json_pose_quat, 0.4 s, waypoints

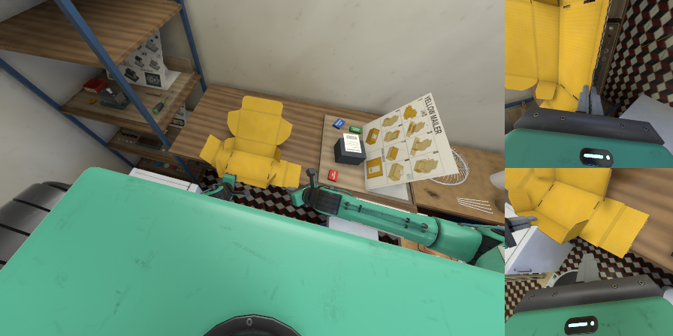R 414 -69 94, 39 49 -78, 66 -74 -14, 0. L 421 186 41, 71 0 -70, -70 1 -71, 2. Base. Head 15 61. Camera 116 16 777, 46 12 -88, 26 -97 0
{"right": {"position": [0.414, -0.069, 0.094], "rotation": [0.179, -0.889, -0.314, -0.282], "gripper": 0.000}, "left": {"position": [0.421, 0.186, 0.041], "rotation": [0.273, -0.650, 0.655, -0.272], "gripper": 0.002}, "base": [0.000, 0.000, 0.000], "head": [0.260, 1.069]}

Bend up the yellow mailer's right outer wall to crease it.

{"right": {"position": [0.408, -0.088, 0.067], "rotation": [0.177, -0.917, -0.165, -0.316]}, "left": {"rotation": [0.270, -0.650, 0.658, -0.270], "gripper": 0.000}, "head": [0.260, 1.068]}
